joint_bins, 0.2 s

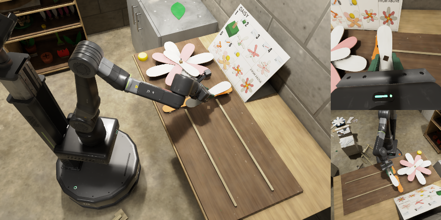R joints 3 22 85 -138 -45 -66, 644 124 949, 55 44 -71, 63 -77 0, 35. Torso joints 225. Base. Camera 541 -619 1873, -7 56 -83, 99 14 1

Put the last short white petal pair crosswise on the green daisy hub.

112 120 137 126 136 138 1 128 128 128 128
